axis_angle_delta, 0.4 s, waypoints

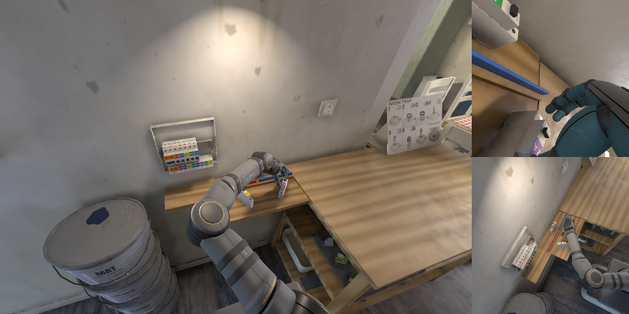R 532 -233 927, -25 -34 -91, 74 -67 5, 56, tips 13 5 104, 18 74 106, 4 74 105. Base. Head -17 38. Camera 22 134 1527, 75 -23 -62, -29 -96 0

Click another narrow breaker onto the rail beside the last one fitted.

position: -0.5 -0.6 -1.5; rotation: -0.29 -0.86 -0.42 0.1; gripper: 5.2; thumb: 0.0 0.2 0.0; index: 0.0 -0.2 0.0; middle: 0.0 -0.1 0.0
base: 0.0 0.0 0.0
head: 0.2 0.0
